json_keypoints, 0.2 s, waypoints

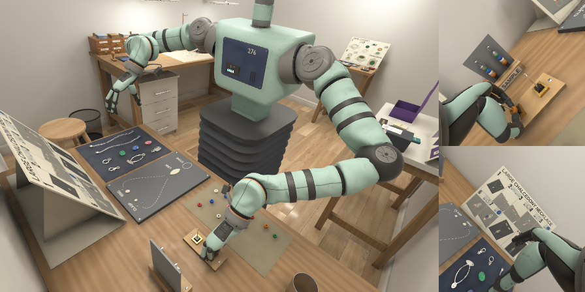R 413 -216 219, 0 0 -100, 100 0 0, 81, tips 13 -10 103, 18 89 104, 3 90 105. L 471 287 18, 0 0 -100, -100 1 0, 6, tips 15 -25 90, 15 -50 92, 6 -38 54. Base. Camera 727 472 582, -63 -52 -57, -69 72 10
{"right": {"points": [413.8, -216.5, 339.0, 363.2, -216.4, 219.1, 463.8, -216.5, 218.8], "thumb": [12.7, -10.3, 103.3], "index": [17.8, 89.0, 104.3], "middle": [3.4, 89.6, 105.3]}, "left": {"points": [470.6, 286.8, 138.1, 457.5, 287.2, 18.1, 483.5, 287.1, 18.1], "thumb": [15.0, -25.2, 90.1], "index": [15.4, -49.9, 91.7], "middle": [5.7, -37.7, 54.0]}, "base": [0.0, 0.0, 0.000]}

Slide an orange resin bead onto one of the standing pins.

{"right": {"points": [413.7, -216.5, 339.0, 363.1, -216.4, 219.2, 463.7, -216.4, 218.9], "thumb": [12.6, -10.3, 103.3]}, "left": {"points": [471.5, 287.0, 140.5, 456.6, 287.4, 20.5, 486.3, 287.2, 20.5], "thumb": [15.0, -22.2, 90.1], "index": [15.4, -52.1, 91.8], "middle": [5.7, -37.8, 53.9]}}
